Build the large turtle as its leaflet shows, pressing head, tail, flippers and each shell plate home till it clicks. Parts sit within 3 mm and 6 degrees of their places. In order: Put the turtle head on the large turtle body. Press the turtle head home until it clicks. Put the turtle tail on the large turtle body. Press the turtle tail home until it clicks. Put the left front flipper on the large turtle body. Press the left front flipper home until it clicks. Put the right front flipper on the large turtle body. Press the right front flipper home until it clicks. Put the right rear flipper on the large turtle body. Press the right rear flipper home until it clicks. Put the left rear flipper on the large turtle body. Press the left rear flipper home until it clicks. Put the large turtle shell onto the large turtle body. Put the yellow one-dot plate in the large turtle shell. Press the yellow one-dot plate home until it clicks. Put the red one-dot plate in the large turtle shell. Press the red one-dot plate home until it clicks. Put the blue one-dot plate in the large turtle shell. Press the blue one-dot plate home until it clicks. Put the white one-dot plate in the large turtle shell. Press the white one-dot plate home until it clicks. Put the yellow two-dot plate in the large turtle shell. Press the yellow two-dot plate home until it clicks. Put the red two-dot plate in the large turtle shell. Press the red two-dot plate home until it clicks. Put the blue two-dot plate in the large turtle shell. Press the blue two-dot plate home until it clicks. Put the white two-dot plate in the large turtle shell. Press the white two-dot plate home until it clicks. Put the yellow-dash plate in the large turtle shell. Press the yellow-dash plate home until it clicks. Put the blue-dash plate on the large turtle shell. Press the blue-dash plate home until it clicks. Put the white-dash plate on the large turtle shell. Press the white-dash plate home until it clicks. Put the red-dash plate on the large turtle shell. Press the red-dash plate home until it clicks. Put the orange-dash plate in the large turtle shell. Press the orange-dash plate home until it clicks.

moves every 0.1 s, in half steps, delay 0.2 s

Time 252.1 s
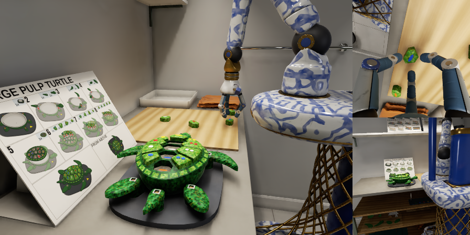C517 R558571499500600500410500543042t500471647i525515647m475515647e573429486

R500532500502498499500
R500526500
R501514497
hold
R500500500
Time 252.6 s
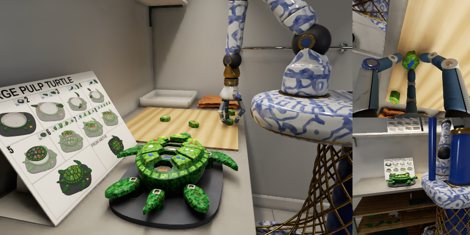C517 R558577499500600500409500542042t500471647i525515647m475515647e568434490

hold
Rt500503500i498498500m503498500
Rt500509500i493495500m508495500
Rt500502499i498499499m502498499
Rt500505498i493496498m507496497
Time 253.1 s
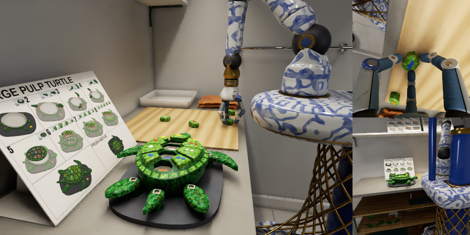C517 R558577499500600500409500542036t500474647i523513647m478513647e568435490

Rt500503500i497498500m503498500
Rt500503501
Rt500499500i499500500m501499500
Rt500503498i495497497m506497497
R500498500t500504497i493496496m507496496
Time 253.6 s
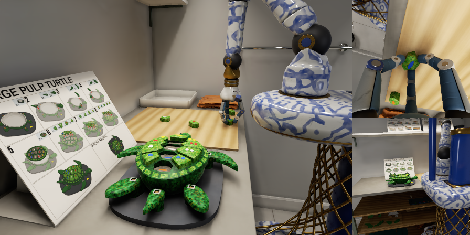C517 R558577499500600500409500542029t500477647i520511647m481511647e568434489

R498478494t500507497i492495496m508495496
R493458485t500506498
R480450464500492500500i493496497
R468456441500482500500
R455464418500472500500
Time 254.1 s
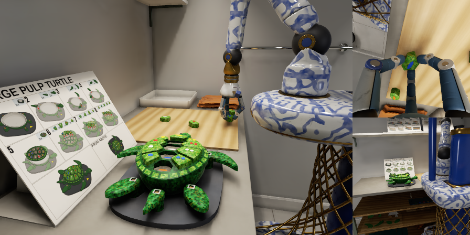C517 R556570496500600501408500540027t500478646i519511646m482510646e571429483

R447470401500464500500
R442476393498458501500
R441478389498454501500
R441478389498450501500
R439476389500448500500
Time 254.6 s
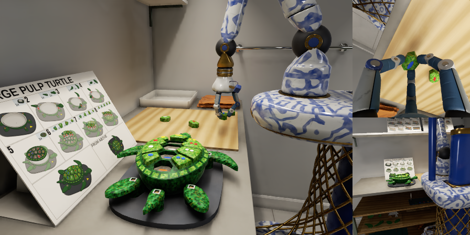C517 R544563473500600501401500513027t500478646i519511646m482510646e570424466

R439476389500446500500
R441478389498446501500
R441478389498444501500
R440478391498444501500
R440478391498444501500
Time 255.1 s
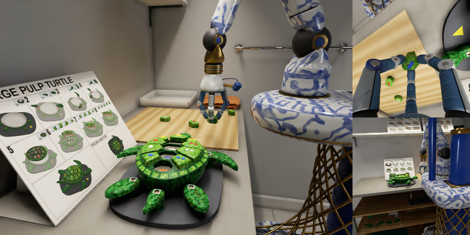C517 R528556441500600501408500461027t500478646i519511646m482510646e568424450

R441478389500444500500
R440476387500446500500
R441478389498448501500
R440478391498450501500
R439478389498452501500
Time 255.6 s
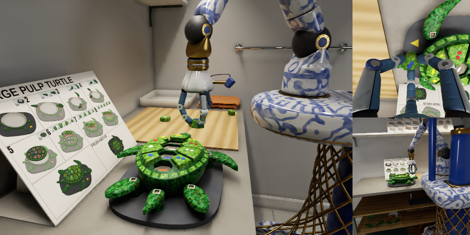C517 R513550412500600501438501422027t500478646i519511646m482510646e561429441

R441478389500456500500
R442480393498460501500
R450494409499470503500
R462508428499478503500
R478528457499486503500
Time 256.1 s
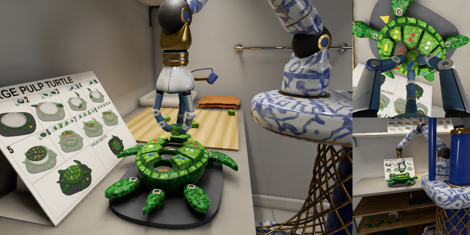C517 R498546384500600501471501404027t500478646i519511646m482510646e550442430

R487538479
R496528495
R499510498500500500500
R501500502
hold
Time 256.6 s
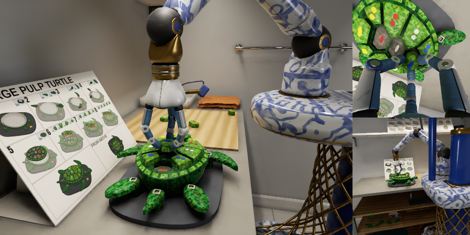C517 R495552378499600501477501403027t500478646i519511646m482510646e546448426

hold
hold
R499506498
R501514496
R501514497500498500500
R501510502
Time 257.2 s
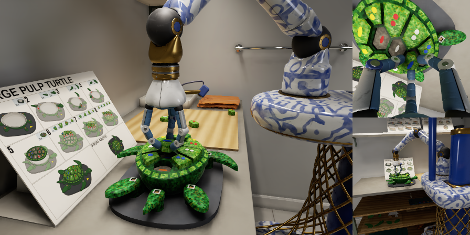C517 R495552378499600501477501403027t500478646i519511646m482510646e546449426

R501506502
R500504500
R500502500
hold
hold
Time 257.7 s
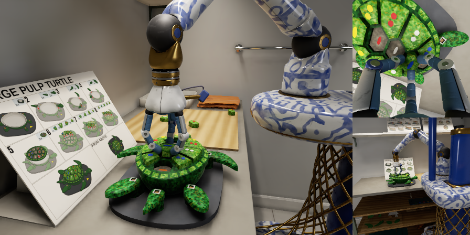C517 R495555377499600501478501402027t500478646i519511646m482510646e545450425

Rt500503499i497498499m504498499
Rt500499500i499500500m501500500
Ri501500500m499500500
Rt500498500i501501500m499501500
Rt500498500i502501500m498501500
hold
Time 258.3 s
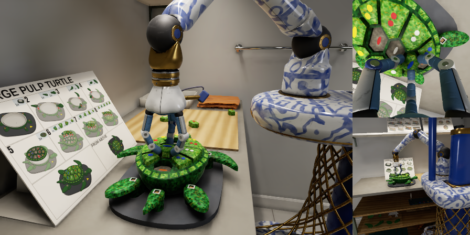C517 R495555378499600501478501403030t500476646i520511646m481511646e545450425

hold
Ri501501500m498501500
R500494500i501501500m498501500
R500486500t500499500i502501500m498501500
R500484500
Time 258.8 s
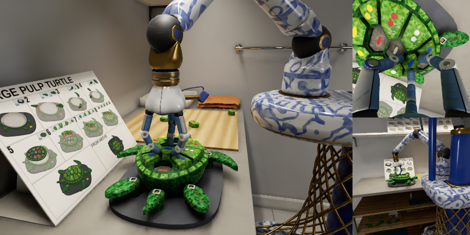C517 R495555378499600501478501403034t500474646i522513646m479512646e545450425

hold
hold
hold
R501490502t500504500i496498500m504498500
R501482502
R501486502t500504500m504498500
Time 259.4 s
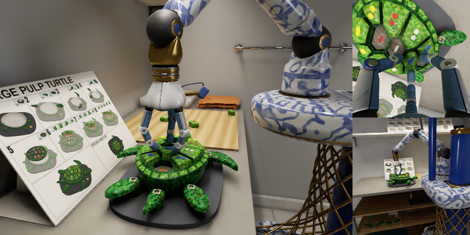C517 R495553378499600501478501403037t500473646i523513646m477513647e546449426

Rt500504500i496498500m504497500
R501502502497500499500t500504500m504497500
Rt500504500i496498500m504498500
R501502502t500504500i496498500m505498500
R500504500t500504500i496498500m505498500
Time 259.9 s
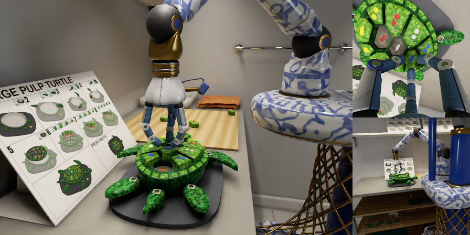C517 R495551378500600500478500402024t500480646i518510646m483509647e546448427

Rt500504500i496498500m504497500
R500502500t500504500i496498500m505497500
R500502500t500504500i496498500m505497500
R500504500t500504500i496497500m505497500
R500512500t500504500i496497500m505497499
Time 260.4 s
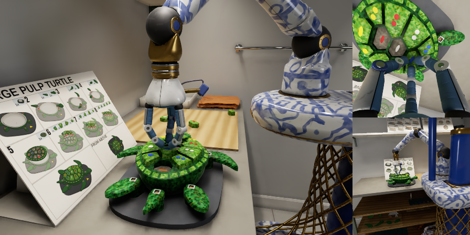C517 R495552378500600500478500402011t500486646i512508646m489506647e546448426

R500520500t500504500i496497500m505497499
R500524500t500504500i496498500m504498500
R503530501t500499500i495498500
R503532501
R503528501t500502499i496499499m502500499
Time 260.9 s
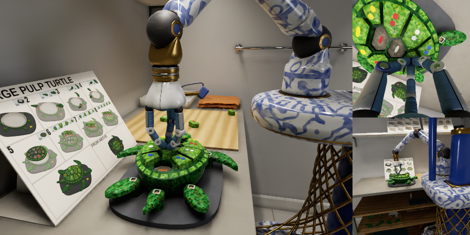C517 R495553378499600500478500403003t500489647i509504647m494503647e546449426

R501510504t500508497i492497496m509497496
R501492504
R501488502m508497496
Rt500506497i493497496m508496495
Rt500507497i491496495m509495494
